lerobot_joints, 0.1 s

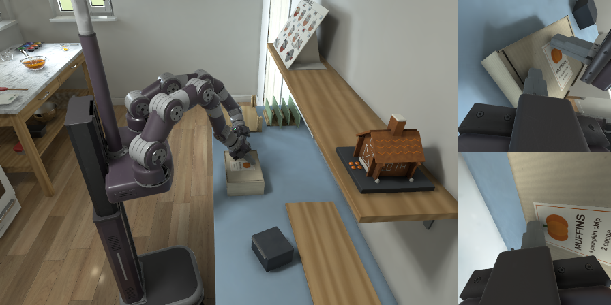R joints -33 40 35 84 74 -30 58, 531 -12 99, 63 -17 -76, -74 19 -65, 0. L joints 10 67 14 65 -120 -68 80, 534 94 97, -3 -82 -57, -73 -37 57, 0. Torso joints 816. Base. Camera 49 -1109 997, 26 77 -58, 95 -31 0
{"right_j1.pos": -32.7, "right_j2.pos": 39.5, "right_j3.pos": 35.4, "right_j4.pos": 84.0, "right_j5.pos": 74.3, "right_j6.pos": -29.7, "right_j7.pos": 57.7, "right_grip.pos": 0, "left_j1.pos": 10.4, "left_j2.pos": 67.3, "left_j3.pos": 14.2, "left_j4.pos": 64.6, "left_j5.pos": -120.1, "left_j6.pos": -68.2, "left_j7.pos": 80.0, "left_grip.pos": 0, "t1.pos": 816.4, "forward.pos": 0.0, "left.pos": 0.0, "turn_left.pos": 0.0}

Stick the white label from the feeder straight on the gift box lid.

{"right_j1.pos": -32.7, "right_j2.pos": 39.8, "right_j3.pos": 35.4, "right_j4.pos": 83.7, "right_j5.pos": 74.2, "right_j6.pos": -29.7, "right_j7.pos": 57.8, "right_grip.pos": 0, "left_j1.pos": 10.2, "left_j2.pos": 67.7, "left_j3.pos": 14.3, "left_j4.pos": 64.4, "left_j5.pos": -120.2, "left_j6.pos": -67.7, "left_j7.pos": 80.1, "left_grip.pos": 0, "t1.pos": 816.0, "forward.pos": 0.1, "left.pos": 0.2, "turn_left.pos": 0.0}
